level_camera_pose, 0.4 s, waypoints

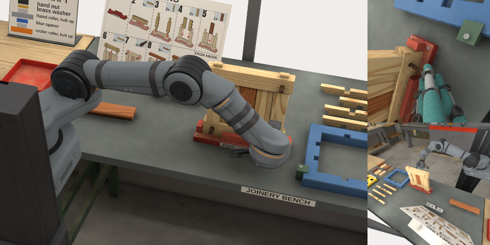R 269 1068 1156, 18 70 69, 75 35 -56, 16. Base. Camera 1914, 2 64 77, 100 -3 0
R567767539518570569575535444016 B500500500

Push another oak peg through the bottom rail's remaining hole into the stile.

R568767541518570569575535444015
